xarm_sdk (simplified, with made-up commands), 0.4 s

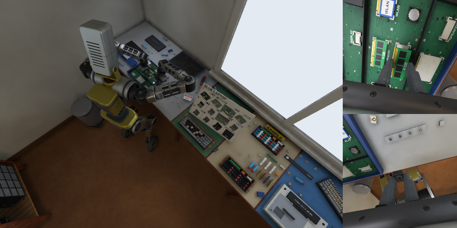R 301 -158 148, -32 13 -94, -38 -93 0, 16. L 412 40 53, 0 0 -100, -94 34 0, 29. Base. Camera -311 -647 1268, 35 22 -91, 48 -88 -2
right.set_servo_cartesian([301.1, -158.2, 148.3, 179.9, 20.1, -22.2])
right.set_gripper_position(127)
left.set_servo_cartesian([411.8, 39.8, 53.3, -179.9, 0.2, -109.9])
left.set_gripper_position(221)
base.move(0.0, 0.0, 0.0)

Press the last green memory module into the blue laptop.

right.set_servo_cartesian([300.3, -157.6, 125.4, 180.0, 27.0, -53.3])
right.set_gripper_position(0)
left.set_servo_cartesian([411.8, 39.8, 53.6, -179.9, 0.2, -109.9])
left.set_gripper_position(2)
base.move(-0.1, 0.0, 0.0)
